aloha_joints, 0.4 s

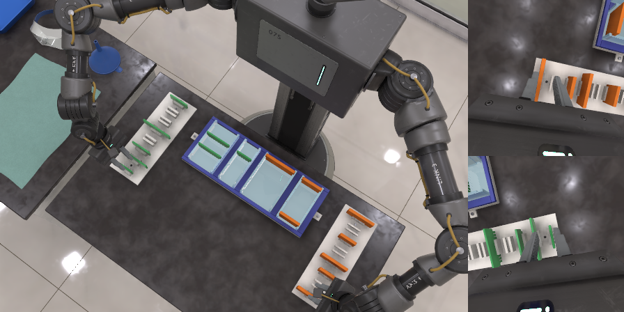R joints 85 49 -118 85 -42 20 -140, 529 -326 81, 0 44 -90, 100 0 0, 30. L joints 84 52 -117 80 -45 25 -148, 526 381 79, 0 -44 -90, -100 0 0, 30. Torso joints 871. Base. Camera 712 204 1454, -27 -18 -95, -57 82 1
[1.468, 0.916, -2.042, 1.392, -0.782, 0.428, -2.585, 0.27, 1.488, 0.851, -2.061, 1.491, -0.733, 0.343, -2.444, 0.27, 0.871, 0.000, 0.000, 0.000]

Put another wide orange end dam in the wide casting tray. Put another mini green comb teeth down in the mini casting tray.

[1.444, 0.885, -2.053, 1.309, -0.767, 0.462, -2.617, 0.27, 1.467, 0.833, -2.069, 1.427, -0.720, 0.370, -2.476, 0.27, 0.871, 0.000, 0.000, 0.000]
